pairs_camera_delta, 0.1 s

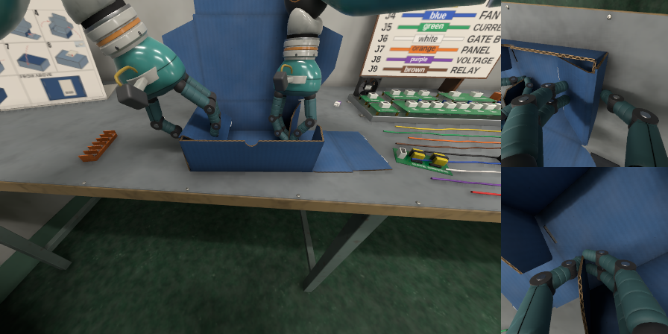R 90 -72 383, 1 85 53, -85 -27 45, 0, tips 0 -8 145, 12 5 145, -12 7 145. L -100 -70 320, 34 55 76, -94 25 24, 46, tips 0 32 146, 12 -31 147, -12 -29 147. Base. Head 0 42. Camera 1023, 0 -74 -67

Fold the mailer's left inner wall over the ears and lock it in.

R: position x=+2 y=+5 z=+4 rotation rx=-0.6 ry=+0.2 rz=+0.2 thumb thumb_x=+0 thumb_y=+19 thumb_z=-10 index index_x=+0 index_y=-12 index_z=-6 middle middle_x=+0 middle_y=-12 middle_z=-4 | L: position x=+0 y=+0 z=+2 rotation rx=-0.1 ry=+0.0 rz=+0.0 grip=-2 thumb thumb_x=+0 thumb_y=-1 thumb_z=-1 index index_x=+0 index_y=+3 index_z=+0 middle middle_x=+0 middle_y=+0 middle_z=-1 | base forward=+0 left=+0 turn_left=+0.0 | head pan=+0.1 tilt=+0.0
